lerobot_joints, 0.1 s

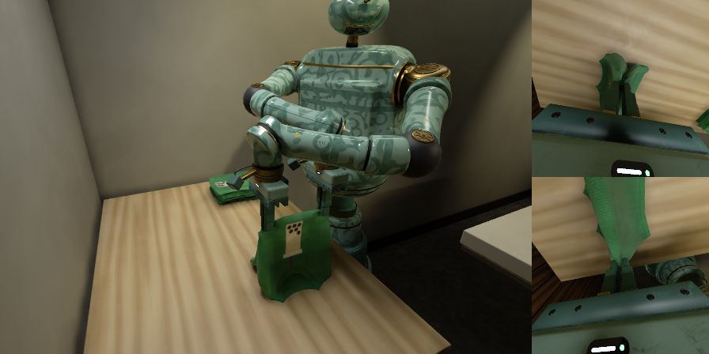R joints 86 -18 -96 71 -129 102 76, 364 172 191, 1 0 -100, -30 -95 -1, 7. L joints 74 25 -72 84 110 -118 -102, 515 125 189, 0 -1 -100, -30 -96 0, 7. Torso joints 394. Base. Camera 898 546 560, -61 -68 -40, -74 67 0
{"right_j1.pos": 86.0, "right_j2.pos": -18.4, "right_j3.pos": -95.6, "right_j4.pos": 70.8, "right_j5.pos": -128.8, "right_j6.pos": 101.7, "right_j7.pos": 76.1, "right_grip.pos": 6, "left_j1.pos": 73.5, "left_j2.pos": 24.7, "left_j3.pos": -72.3, "left_j4.pos": 84.0, "left_j5.pos": 109.7, "left_j6.pos": -117.7, "left_j7.pos": -102.3, "left_grip.pos": 7, "t1.pos": 394.4, "forward.pos": 0.0, "left.pos": 0.0, "turn_left.pos": 0.0}

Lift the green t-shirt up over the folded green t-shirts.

{"right_j1.pos": 88.2, "right_j2.pos": -18.5, "right_j3.pos": -94.5, "right_j4.pos": 71.2, "right_j5.pos": -127.7, "right_j6.pos": 103.3, "right_j7.pos": 75.7, "right_grip.pos": 5, "left_j1.pos": 75.8, "left_j2.pos": 25.1, "left_j3.pos": -72.5, "left_j4.pos": 84.6, "left_j5.pos": 112.9, "left_j6.pos": -119.6, "left_j7.pos": -100.9, "left_grip.pos": 5, "t1.pos": 394.4, "forward.pos": 0.0, "left.pos": 0.0, "turn_left.pos": 0.0}
